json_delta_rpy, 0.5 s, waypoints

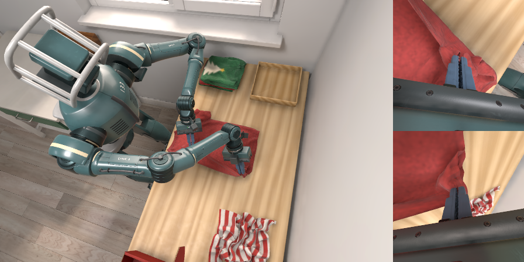R 602 -41 61, 33 -44 -84, 94 8 33, 3. L 354 17 76, 16 -55 -82, -89 -44 12, 3. Base. Camera 627 -311 1045, -25 37 -89, 94 29 -14

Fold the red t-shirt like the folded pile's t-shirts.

{"right": {"position": {"x": 0.4, "y": -4.2, "z": 10.9}, "rotation": {"roll": -4.2, "pitch": -0.9, "yaw": -0.6}, "grip": 0.01}, "left": {"position": {"x": 0.9, "y": -4.9, "z": 12.8}, "rotation": {"roll": -2.6, "pitch": -1.0, "yaw": -1.0}, "grip": 0.01}, "base": {"forward": -0.1, "left": 0.0, "turn_left": 0.0}}
